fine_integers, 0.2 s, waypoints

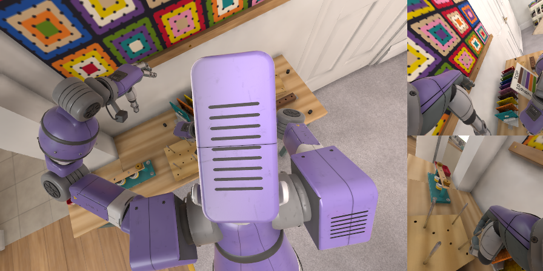R 382 151 97, 5 6 -100, 55 83 8, 0, tips 18 36 106, 19 54 108, 7 45 63, -10 43 56. L 440 197 406, 17 0 -98, -81 58 -14, 96, tips 15 12 123, 21 -106 124, 4 -106 125, -13 -107 122. Base. Camera 59 5 926, 36 8 -93, -19 -97 -16
38203,15127,9739,8993,29787,1141,0,1793,3568,10578,1887,5396,10825,670,4467,6289,-984,4343,5552,44049,19746,40647,-13746,26491,-1196,9600,1509,1202,12308,2108,-10566,12424,399,-10619,12530,-1252,-10691,12154,0,0,0

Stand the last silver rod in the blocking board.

38190,15100,9672,8996,29785,1139,210,1794,3216,10676,1838,5696,10773,667,4521,6319,-983,4350,5554,44060,19750,40631,-13749,26493,-1193,9600,1509,1202,12308,2108,-10565,12424,400,-10619,12530,-1252,-10691,12154,0,-1,0
